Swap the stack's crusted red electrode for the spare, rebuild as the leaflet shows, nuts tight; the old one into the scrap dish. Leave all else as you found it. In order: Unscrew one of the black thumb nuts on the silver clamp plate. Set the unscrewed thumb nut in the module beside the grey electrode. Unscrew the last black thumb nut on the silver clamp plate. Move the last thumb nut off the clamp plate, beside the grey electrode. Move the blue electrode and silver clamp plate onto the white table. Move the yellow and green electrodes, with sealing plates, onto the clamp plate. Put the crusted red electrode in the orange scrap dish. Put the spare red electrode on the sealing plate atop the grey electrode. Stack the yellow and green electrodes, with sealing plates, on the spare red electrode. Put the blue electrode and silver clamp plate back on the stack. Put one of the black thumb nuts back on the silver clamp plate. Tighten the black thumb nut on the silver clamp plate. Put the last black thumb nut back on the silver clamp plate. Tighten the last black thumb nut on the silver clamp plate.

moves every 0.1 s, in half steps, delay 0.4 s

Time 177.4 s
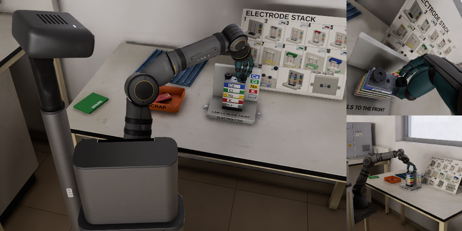C537 R562670531500600500563500577034t512517604i518562605m503564606e481647477

hold
R500478500t500497500i500503500m500503499
R500458500
R500440500t500492500i500508500m500508500
R498434496500498500500t500487500i500512500m500513500
R490430486500488500500t500485500i500514500m500515500
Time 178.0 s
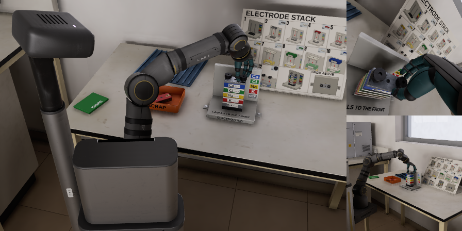C537 R562670531500600500563500577034t512516604i518563605m503562606e481647477

R482432473500478500500
R475442458500468500500
R469450449500462500500
R468458448500458500500
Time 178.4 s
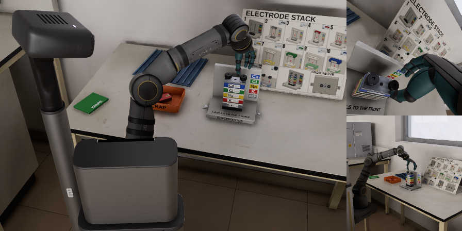C537 R562660530500600500563500578053t512507604i518573605m503573605e486648477

R468462448500460500500
R474470457500466500500
R480476469500474500500
R490486483
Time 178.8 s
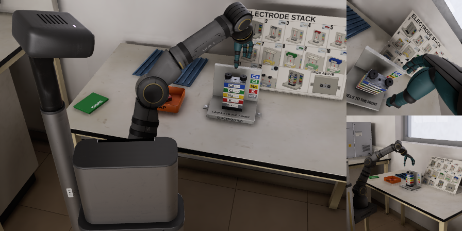C537 R557649523500600500546500589070t512498604i518580605m503581605e489646471

R495494494
hold
hold
hold
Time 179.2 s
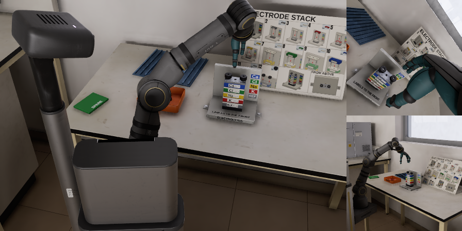C537 R553644515501600500528499596070t512498604i518580605m503581605e490645467

hold
hold
hold
hold
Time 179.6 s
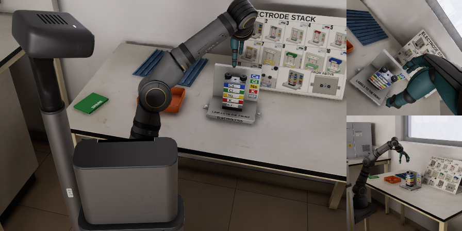C537 R552644515500600500526500596070t512498604i518580605m503581605e490645467

hold
hold
hold
hold
